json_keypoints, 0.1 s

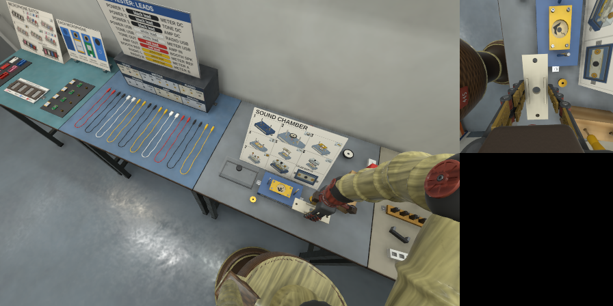R 396 77 111, -1 1 -100, 97 23 0, 51. Base. Camera 27 232 987, 38 29 -88, 61 -79 0
{"arm": {"points": [396.8, 76.4, 231.4, 361.8, 69.0, 111.5, 430.5, 85.4, 111.3]}, "base": [0.0, 0.0, 0.000]}

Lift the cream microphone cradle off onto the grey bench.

{"arm": {"points": [409.1, 48.1, 213.9, 379.8, 40.9, 93.9, 438.2, 54.9, 93.8]}}
